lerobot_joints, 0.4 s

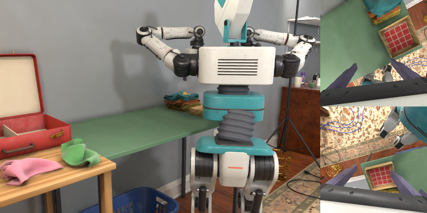R joints 111 33 -80 115 -72 99 -121, 371 -96 252, 12 3 -99, -43 90 -3, 128. L joints 131 48 -97 127 -57 94 109, 306 178 252, 4 4 -100, 51 -86 -1, 128. Torso joints 317. Base. Camera -1312 173 421, 97 13 -20, 13 -99 0
{"right_j1.pos": 110.8, "right_j2.pos": 33.0, "right_j3.pos": -79.7, "right_j4.pos": 115.1, "right_j5.pos": -71.6, "right_j6.pos": 99.3, "right_j7.pos": -120.8, "right_grip.pos": 100, "left_j1.pos": 131.1, "left_j2.pos": 48.0, "left_j3.pos": -97.2, "left_j4.pos": 127.2, "left_j5.pos": -56.8, "left_j6.pos": 94.2, "left_j7.pos": 108.9, "left_grip.pos": 100, "t1.pos": 316.8, "forward.pos": 0.0, "left.pos": 0.0, "turn_left.pos": 0.0}

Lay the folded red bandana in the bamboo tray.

{"right_j1.pos": 111.0, "right_j2.pos": 33.4, "right_j3.pos": -79.5, "right_j4.pos": 115.7, "right_j5.pos": -71.3, "right_j6.pos": 99.5, "right_j7.pos": -120.0, "right_grip.pos": 100, "left_j1.pos": 131.3, "left_j2.pos": 48.0, "left_j3.pos": -96.9, "left_j4.pos": 127.6, "left_j5.pos": -55.9, "left_j6.pos": 94.8, "left_j7.pos": 108.9, "left_grip.pos": 100, "t1.pos": 316.8, "forward.pos": -0.1, "left.pos": 0.0, "turn_left.pos": 0.0}
